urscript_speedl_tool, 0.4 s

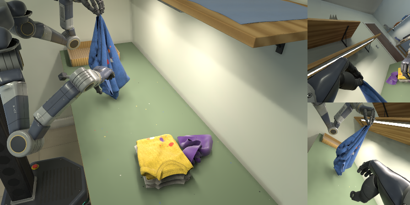R -218 541 941, 8 88 46, 16 -47 87, 60, tips 15 9 124, 21 84 125, 4 84 125, -13 85 122, -27 87 109. L -261 301 1212, 59 71 -38, -60 70 39, 0, tips 14 -39 125, 19 -47 125, 4 -48 126, -13 -47 122, -28 -49 109. Base. Camera 1563, 1 56 83, 100 -1 0

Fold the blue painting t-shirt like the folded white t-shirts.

speedl(in_tool([0.000, 0.000, 0.000, 0.00, 0.00, 0.00]), a=5) # right
rq_move(96) # right
set_thumb([0.000, 0.000, 0.000]) # right
set_index([0.000, 0.000, 0.000]) # right
set_middle([0.000, 0.000, 0.000]) # right
set_ring([0.000, 0.000, 0.000]) # right
set_little([0.000, 0.000, 0.000]) # right
speedl(in_tool([0.000, 0.000, 0.000, 0.00, 0.00, 0.00]), a=5) # left
rq_move(255) # left
set_thumb([0.000, 0.000, 0.000]) # left
set_index([0.000, 0.000, 0.000]) # left
set_middle([0.000, 0.000, 0.000]) # left
set_ring([0.000, 0.000, 0.000]) # left
set_little([0.000, 0.000, 0.000]) # left
set_base([0.000, 0.000, 0.000])
